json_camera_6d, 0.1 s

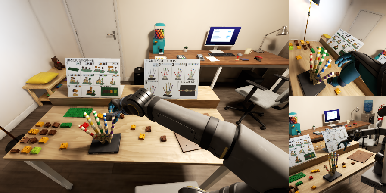R -135 81 480, -37 73 57, -42 -68 60, 45, tips 13 11 105, 20 68 105, 5 68 105. Base. Camera 1415, 0 -79 -62
{"arm": {"position": [-0.135, 0.081, 0.480], "rotation": [-0.829, 0.013, -0.559, -0.416, -0.682, 0.601], "gripper": 0.045, "thumb": [0.013, 0.011, 0.105], "index": [0.020, 0.068, 0.105], "middle": [0.005, 0.068, 0.105]}, "base": [0.000, 0.000, 0.000]}

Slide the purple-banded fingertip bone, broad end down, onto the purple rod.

{"arm": {"position": [-0.130, 0.083, 0.435], "rotation": [-0.830, 0.014, -0.558, -0.417, -0.680, 0.603], "gripper": 0.045, "thumb": [0.013, 0.011, 0.105], "index": [0.020, 0.068, 0.106], "middle": [0.006, 0.069, 0.106]}, "base": [0.000, 0.000, 0.000]}
